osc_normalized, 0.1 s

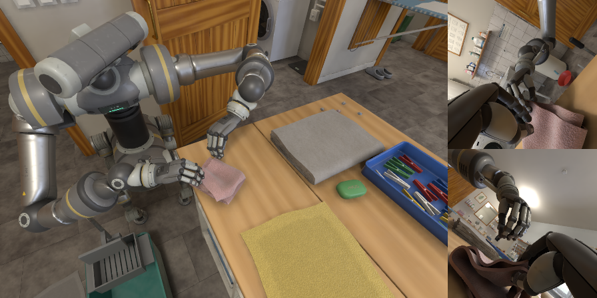R 632 158 58, 32 73 -60, 24 55 80, 3, tips 14 32 104, 18 47 105, 4 48 105, -11 42 102, -23 44 92. L 605 229 92, 37 -23 -90, -8 96 -28, 1, tips 13 -32 104, 17 -46 106, 4 -46 105, -11 -47 102, -23 -49 92. Camera 982 64 563, -60 30 -74, 44 90 0

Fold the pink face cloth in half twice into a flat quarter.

[-0.014, 0.021, 0.009, -0.019, 0.005, 0.010, 1.00, 0.000, 0.000, 0.000, 0.000, 0.000, 0.000, 0.000, 0.000, 0.000, 0.000, 0.000, 0.000, 0.000, 0.000, 0.000, 0.000, 0.000, 0.000, 0.000, 0.000, 0.000, 0.97, 0.000, 0.000, 0.000, 0.000, 0.000, 0.000, 0.000, 0.000, 0.000, 0.000, 0.000, 0.000, 0.000, 0.000, 0.000]
